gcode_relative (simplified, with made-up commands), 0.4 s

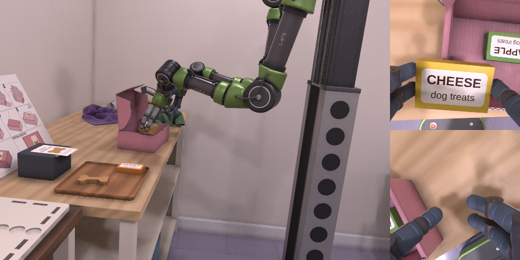R 520 -306 113, 40 4 -91, -52 -81 -27, 26, tips 0 -22 146, 12 21 147, -12 21 147. L 548 -5 108, 37 -4 -93, -11 -99 0, 74, tips 0 45 145, 12 -46 147, -12 -46 147. Base. Camera 312 1355 414, 4 -97 -22, -100 -6 8

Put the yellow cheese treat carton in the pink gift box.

T1 G91 G1 X0.0 Y-0.4 Z-0.1 A0.0 B0.0 C0.0 S25.3
T2 G91 G1 X-3.7 Y-60.4 Z-43.6 A1.0 B7.6 C-0.1 S59.3
